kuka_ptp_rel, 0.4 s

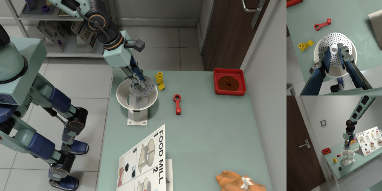R joints 31 15 34 124 -23 22 19, 517 2 213, 39 1 -92, 2 -100 0, 21. Torso joints 383. Camera 614 -530 888, -9 57 -82, 99 14 -2

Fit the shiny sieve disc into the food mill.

PTP_REL {A1 -1.29, A2 -0.95, A3 -0.85, A4 4.13, A5 -0.90, A6 -3.49, A7 1.34}
GRIP(0.0)
